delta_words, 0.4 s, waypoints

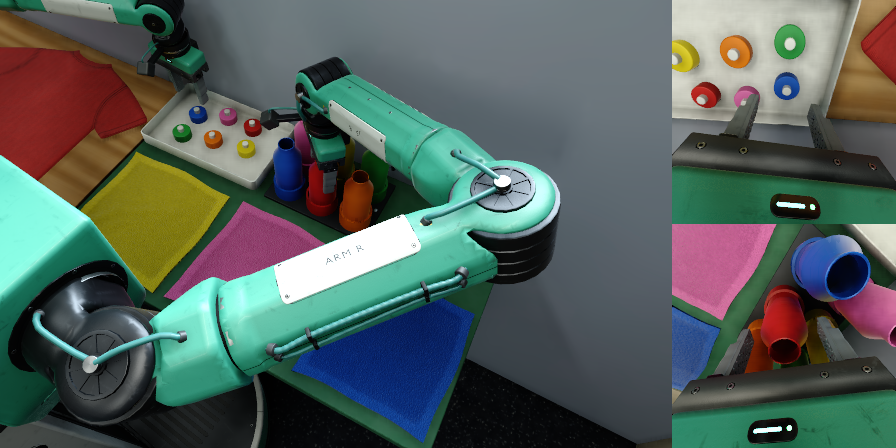R -1 714 551, -1 100 0, -29 -1 96, 77. L -295 749 786, 3 100 5, -84 0 54, 60. Base. Camera 841, 3 86 51, 100 -4 0

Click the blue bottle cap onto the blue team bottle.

R right 3 up 59 near 5 tipaway 0 L down 26 away 2 tipaway 5 ccw 3 tipright 3 B500500500
